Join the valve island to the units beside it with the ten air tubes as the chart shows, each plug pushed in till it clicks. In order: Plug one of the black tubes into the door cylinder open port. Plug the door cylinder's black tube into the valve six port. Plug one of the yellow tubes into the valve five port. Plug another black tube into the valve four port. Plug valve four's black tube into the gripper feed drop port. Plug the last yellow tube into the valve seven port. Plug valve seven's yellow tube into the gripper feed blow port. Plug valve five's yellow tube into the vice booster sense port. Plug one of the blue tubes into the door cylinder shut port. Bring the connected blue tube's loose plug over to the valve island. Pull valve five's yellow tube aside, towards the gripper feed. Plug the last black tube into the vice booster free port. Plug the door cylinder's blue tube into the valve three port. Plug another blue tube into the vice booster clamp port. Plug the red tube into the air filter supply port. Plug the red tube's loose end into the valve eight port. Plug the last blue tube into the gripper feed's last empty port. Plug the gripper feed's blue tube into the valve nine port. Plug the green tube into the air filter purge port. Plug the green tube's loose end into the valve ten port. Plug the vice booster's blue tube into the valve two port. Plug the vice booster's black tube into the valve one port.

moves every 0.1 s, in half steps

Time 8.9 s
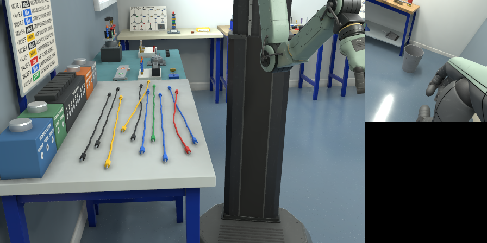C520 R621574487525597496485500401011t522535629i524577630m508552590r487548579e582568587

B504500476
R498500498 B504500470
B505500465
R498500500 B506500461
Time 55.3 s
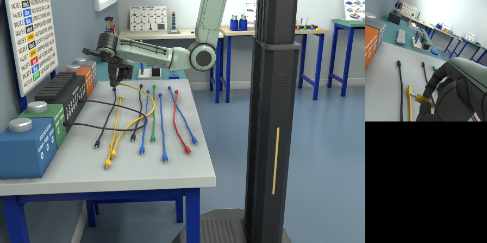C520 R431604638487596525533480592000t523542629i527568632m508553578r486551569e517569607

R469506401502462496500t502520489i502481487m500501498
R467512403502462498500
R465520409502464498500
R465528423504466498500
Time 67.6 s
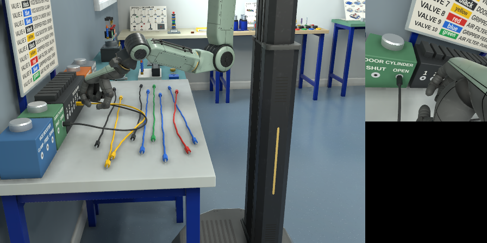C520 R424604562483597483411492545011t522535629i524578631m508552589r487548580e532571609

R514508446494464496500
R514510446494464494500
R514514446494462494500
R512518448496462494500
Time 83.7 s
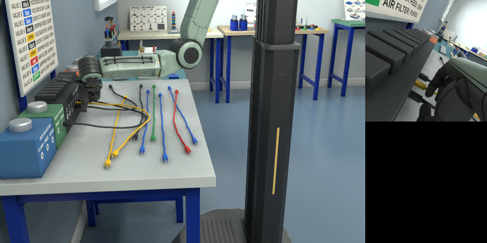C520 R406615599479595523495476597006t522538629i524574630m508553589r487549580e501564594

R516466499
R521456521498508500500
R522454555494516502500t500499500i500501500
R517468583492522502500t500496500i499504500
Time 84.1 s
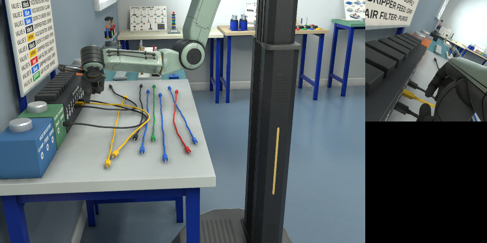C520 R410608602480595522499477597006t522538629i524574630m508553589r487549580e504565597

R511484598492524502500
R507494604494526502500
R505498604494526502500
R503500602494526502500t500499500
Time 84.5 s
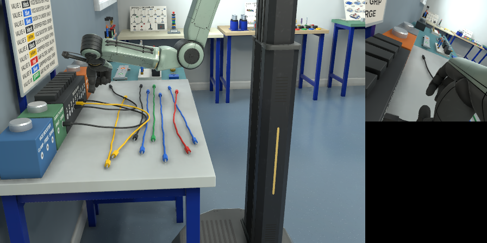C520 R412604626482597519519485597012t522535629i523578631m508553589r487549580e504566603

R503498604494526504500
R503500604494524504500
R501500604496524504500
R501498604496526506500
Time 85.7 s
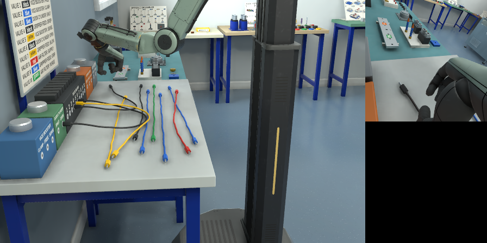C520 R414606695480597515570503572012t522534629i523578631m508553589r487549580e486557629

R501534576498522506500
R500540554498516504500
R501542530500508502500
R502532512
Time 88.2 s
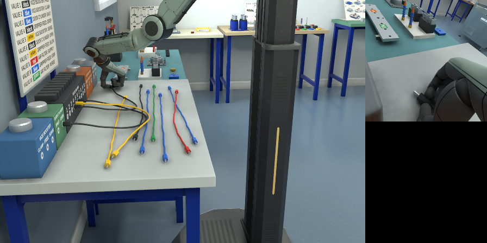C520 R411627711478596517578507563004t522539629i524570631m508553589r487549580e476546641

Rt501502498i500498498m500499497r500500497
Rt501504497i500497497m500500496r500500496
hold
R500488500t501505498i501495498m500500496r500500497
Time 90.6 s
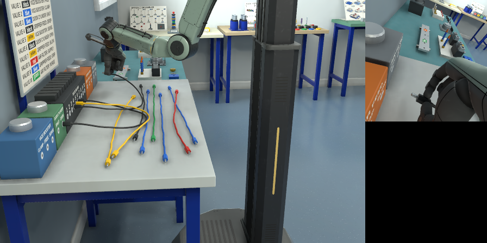C520 R414608696477597499522506597000t521542628i527568631m508554576r486552568e501564627

R503506470500464500500
R501510472500464498500
R497514476500464498500
R493518480500468498500
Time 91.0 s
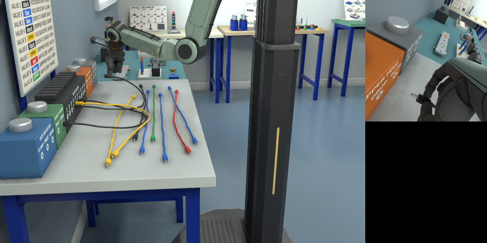C520 R414610689480598494494505600000t521542628i527568631m508554576r486552568e508566624

R487524482500478500500
R481530481498488500500t506520489i502481488
R484526485
hold
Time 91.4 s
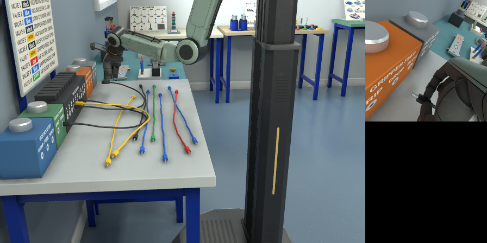C520 R411616685482598491483506598000t522542628i525568631m508554576r486552568e508567623

hold
hold
hold
hold
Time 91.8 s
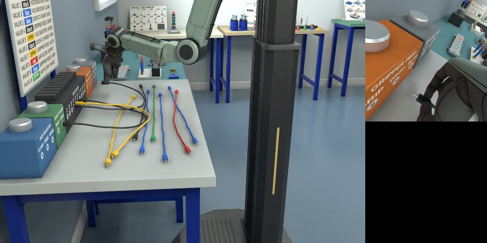C520 R411616685481598491483506598000t522541628i525568630m508554576r486552568e508567623

R482500499502506496500
R466500499502512492500
R462500501500512490500
R470502501500510490500
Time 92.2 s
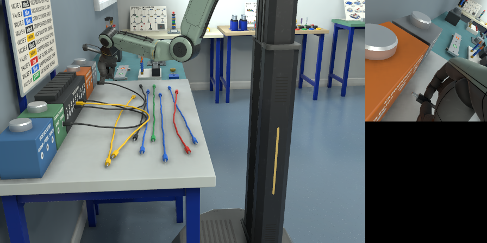C520 R406616685484598492489506599000t522541628i525568630m508554576r486552568e500564625

R484500499
hold
hold
R500498500
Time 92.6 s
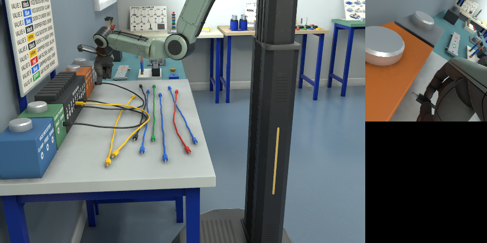C520 R404616685487599493492506600000t522541628i525568630m508554576r486552568e497562626

hold
R498500500
R492500500
R486498498
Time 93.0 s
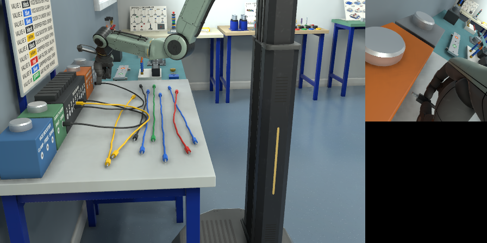C520 R403616685487599493492506600000t522541628i525568630m508554576r486552568e496562626

R486498498
R488500500
R486500500
R486500500
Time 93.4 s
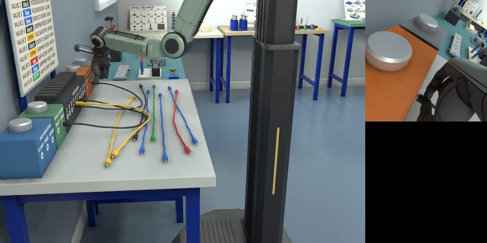C520 R400616685487599493492506600000t522541628i525568630m508554576r486552568e494561627

Rt506520490i504482489
hold
hold
hold
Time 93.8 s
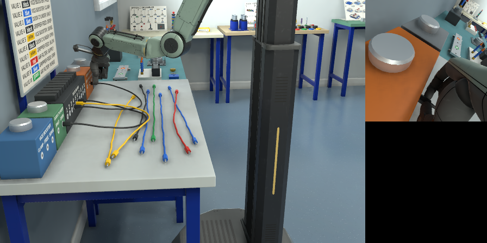C520 R399616685487599493492506599000t522541628i525568630m508554576r486552568e493561627

R494500500
R492500500t505515493i503486492
Rt502505498i501495498
Rt500499500i500499500
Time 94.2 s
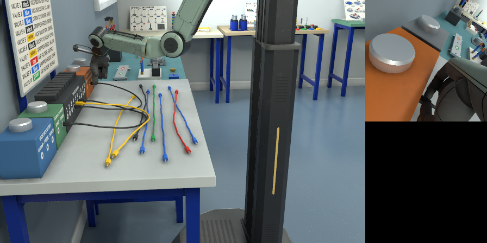C520 R399616685487599493492506600001t522541628i525568631m508554576r486552568e493560627

Ri500501500
hold
Rt501500499i500501499
Rt501498499i500503499
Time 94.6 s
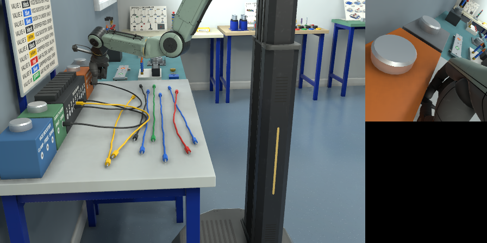C520 R398616685487599493492506600004t522539628i524570631m508554576r486552568e492560627

Rt501495501i499507499m500499504r500499503
Rt500494501m500499508r500499506
Rt500498501i499504500m500498509r500499506
R504500500t500501500m500500507r500499506
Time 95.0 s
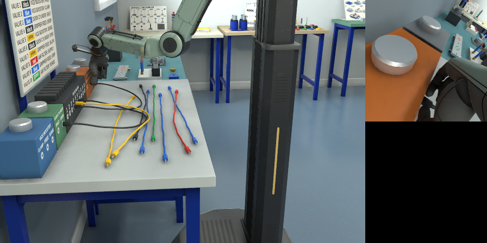C520 R398616685487599493492506599011t522534629i524576630m508552583r486551573e492560627

R520500499498504508500t500503500m500500505r500498505
R534500499498506514500m500500504r501498505
R528500499i500499500m500500503
R512500500500502502500
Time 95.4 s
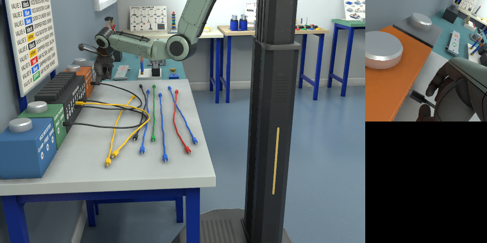C520 R403616685481598492494507600008t522537629i523576630m508552589r487548579e499563625

Rr500500501
Ri500499500
Rt500504500i501496500
R500498500
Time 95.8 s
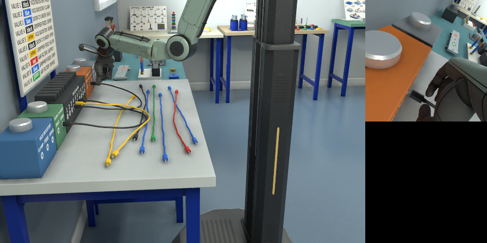C520 R403616685481598492495507600008t522537629i524575630m508552589r487548580e499563625

Ri500496500
Rt500502500i500496501
Rt500502500i500496501
Rt500503500i501495500
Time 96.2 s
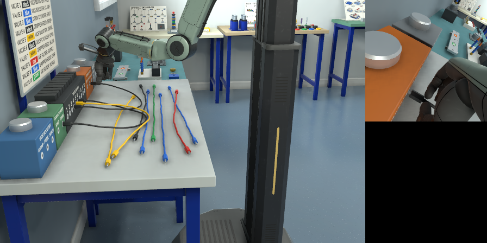C520 R403616685481598492495507600001t522541629i524569631m508552589r487548580e499563625

Rt500504500i501494500
Rt500504500i501494500
Rt500504500
Rt500504498i500495497r500500499
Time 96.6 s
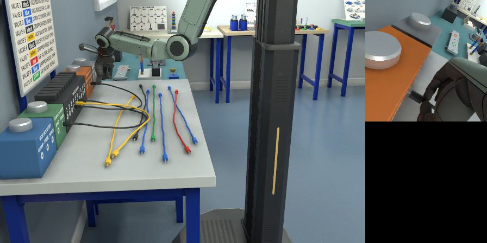C520 R403616685481598492495507600000t522544630i525565632m508552589r487548580e499563626

Rt501505497i501495496m500500498r500500498
R498500500i501494497m500500497r500500497
R488496500
R476494497m500500497r500500498
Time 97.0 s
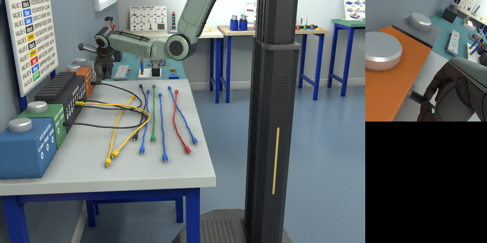C520 R402616685481598492495507600000t522544629i525565632m508552587r487548577e498563626

R470492493
R466490491t501505498
R468490493i501494496r500501499
R466488495t501505498i502493496m500500499
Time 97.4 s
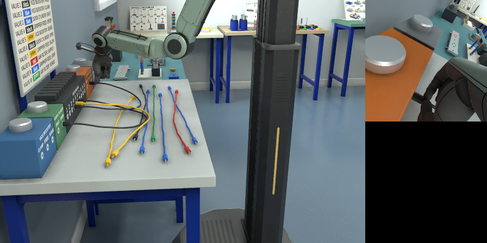C520 R401615685482598492496507600000t522546629i524566632m508552585r487549576e495562626

R466490501t501506497i502492495r500500499
R466494507i502491495r500500499
R468498505t501507497m500500499
R472502501i502490494r500500499
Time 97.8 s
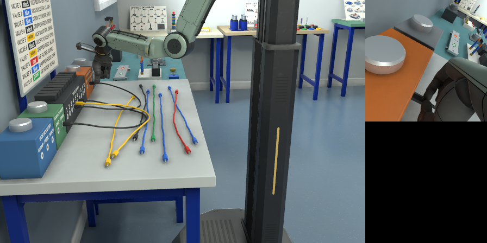C520 R401615685482598492496507600000t522545628i525565632m508553584r487549575e495562627

R488504500t501508496m500500499
R504504500
R506504498t501509495i502489493m500500499r500501499
R504502498
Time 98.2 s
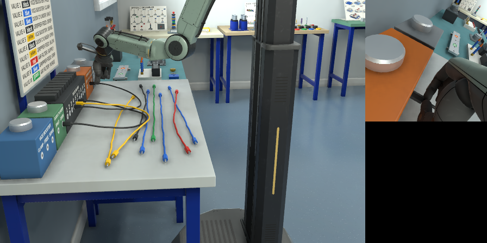C520 R401615685481598493495507600000t522545628i525565632m508553583r487550574e498563626

R504500500t501511495i502488493m500500498r500501498
hold
hold
Rt501507496i502493494m500500501r500499501
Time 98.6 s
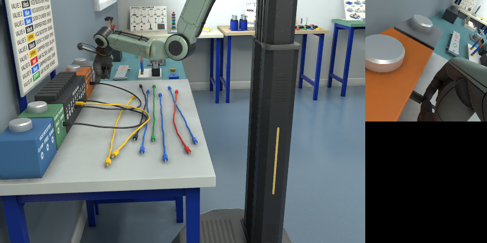C520 R401615685481598492495507600000t522545629i525564632m508553581r487550572e497563626

Rt500499498i500502497m499500505r500498505
R502502500t500494500i499509498m499500506r500499506
Rt499493501i498510500m500500507r500499506
Ri499508501m500500503
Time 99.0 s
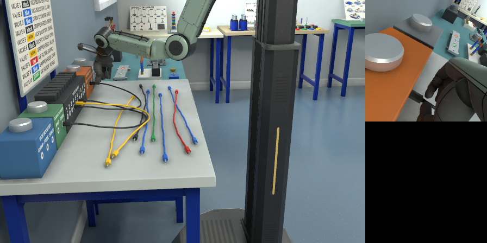C520 R402615685481598492495507600004t522540628i524573630m508552588r487548579e498563626

Rm500500502
hold
R502496500
R512478498i500499500
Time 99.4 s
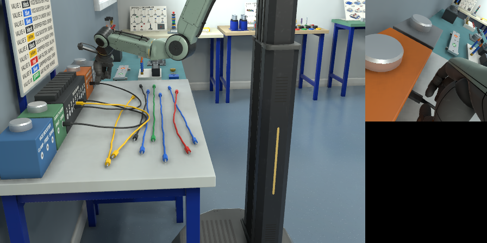C520 R402615685481598492495507600006t522538629i524575630m508552589r487548580e498563626

R520458493500498500500
R529452465500490502500
R534458435500480502500t501499499i500502500
R531474413500474500500t500497500i499504500
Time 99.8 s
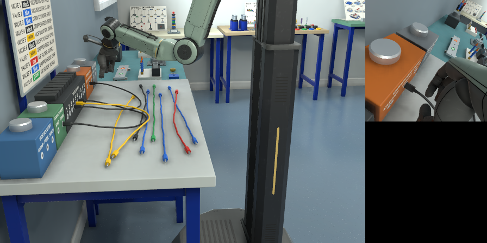C520 R409605675481598491485506599007t522538629i524575630m508552589r487548580e506566622

R525488401500472500500t500497500
R521498397500474500500t500498500
R521500397500474500500
R521500397498472500500
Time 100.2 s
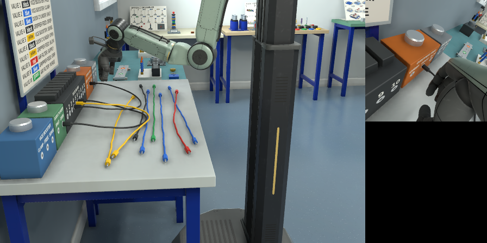C520 R414604653483598489466505594011t522535629i523578630m508552589r487548580e518569614

R519502397498472502500
R519502397498472502500
R521502397498474502500
R519502397498474500500
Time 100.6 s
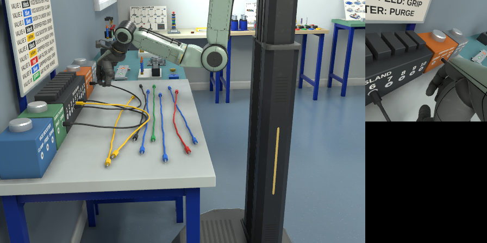C520 R419604630484598486448504585011t522535628i523578630m508552589r487548580e529571611

R520502395498472500500
R519500397498472502500
R521502397498472502500
R521502397498472502500
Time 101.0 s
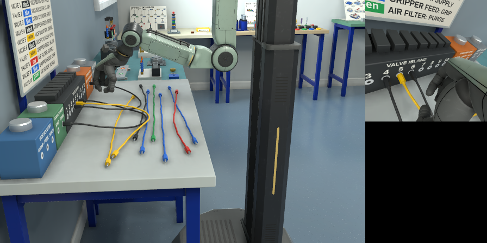C520 R423604608486598483432503573011t522535628i523578630m508552589r487548580e536571610

R520502395498472500500
R520500395498474500500
R519500397498474502500
R520502395496472502500
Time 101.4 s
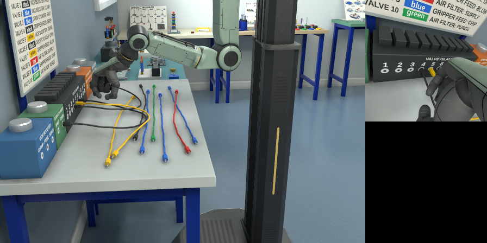C520 R428604585488597481419502558011t522535628i523578630m508552589r487548580e539571612

R520502395496472500500
R520500395498472500500
R520500395498472500500
R520502395496472502500
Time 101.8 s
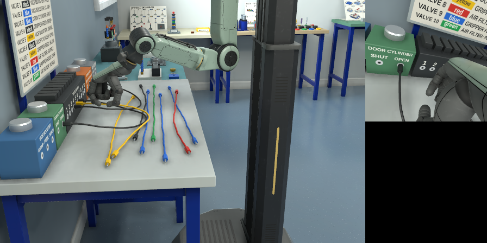C520 R432604563492597479409501541011t522535628i523578630m508552589r487548580e537571612

R520502395496474502500
R522500395496474500500
R520500395498472500500
R519502397498472500500
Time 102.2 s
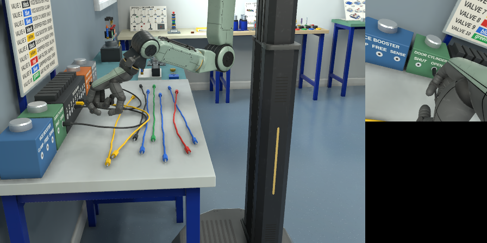C520 R437604540495597477402501522011t522535628i523578630m508552589r487548580e532571608

R520502395496472500500
R520508395496472500500
R521516399498474500500
R519528411498476502500
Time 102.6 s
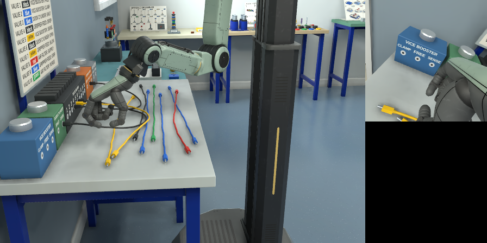C520 R441606521500597476400501505011t522535628i523578630m508552589r487548580e527570601

R514538426496478502500
R510546450496484500500
R505544472498492500500
R502528488
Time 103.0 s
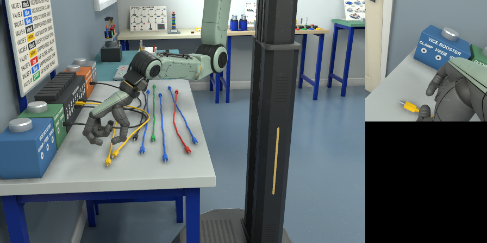C520 R443616509502597475400500493011t522535628i523578630m508552589r487548580e525570598

R502510496
hold
hold
R500518488498498500500
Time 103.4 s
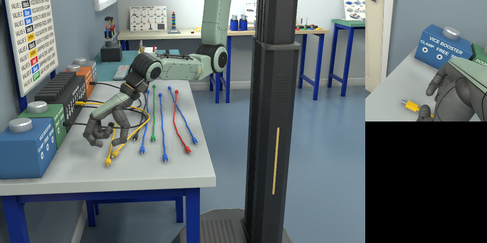C520 R443616509502597475400500493011t522535628i523578630m508552589r487548580e525570598

R501538478
R501542480500498500500
R500536486
R500528494
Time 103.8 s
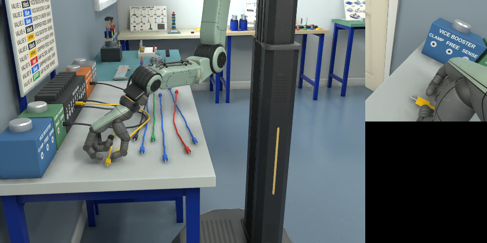C520 R444625505502597474400500491011t522535628i523578630m508552589r487548580e523569596

R500520500
R500510500
hold
hold
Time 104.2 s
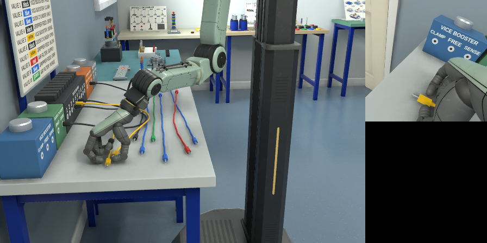C520 R444627504502597474400500491011t522535628i523578630m508552589r487548580e523569595

Rt500502500i500498500
Rt500505500i501495500
hold
Rt500503500i501495500
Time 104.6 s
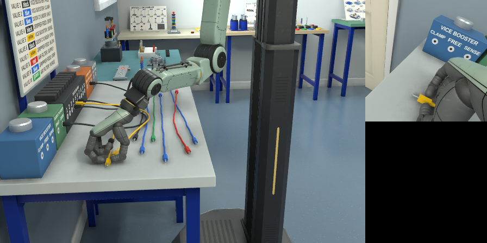C520 R444627505502597474400500491004t522540628i524574631m508552589r487548580e523569595

Ri500495500
Ri500495500
Rt500501500i500495500
Rt500499499i500499499
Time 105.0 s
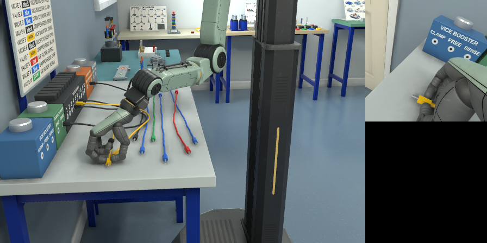C520 R444627504502597474400500491002t522540629i524569631m508552589r487548580e523569595

Rt501502498i501498498m500500498r500500498
Rm500500496r500500497
R500498500t500504499i500497499r500500496
R500484500m500500496r500500496
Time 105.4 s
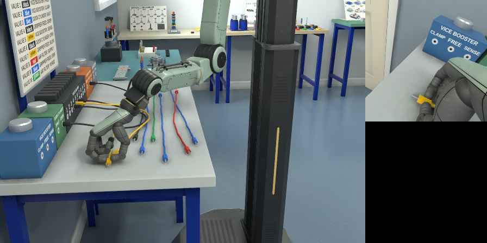C520 R444627505502597474400500491001t522541628i524569630m508552586r487548576e523569595

R500468500t500504499i500497499m500500496r500500497
R500454500t501505499i501495498m500500496r500500497
R500450500m500500496r500500497
R500466500m500500496r500501497
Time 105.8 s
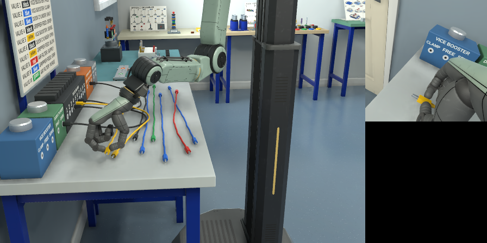C520 R444617505502597474400500491000t523541628i525569631m508553581r487548572e523569595

Rt500505498i501494497r500501497
Rt500504498i501495498m500501497r500501497
R500500500t500502499i501497499r500501498
Ri500497499m500501500r499502500
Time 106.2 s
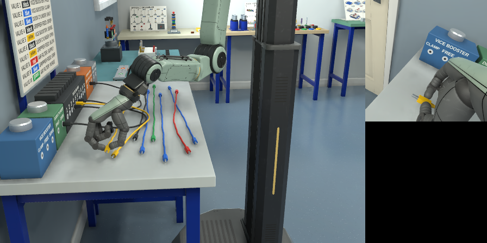C520 R444617505502597474400500491001t523541628i525568631m508554577r487550569e523569595

R502498506t500503499i500497498m500500502r500501502
R509490530500508498500t501506498i501494497
R518482559500516498500t501509496i502491495m500500501r500500499
R523480583500526496500t501510495i502490494m500500498
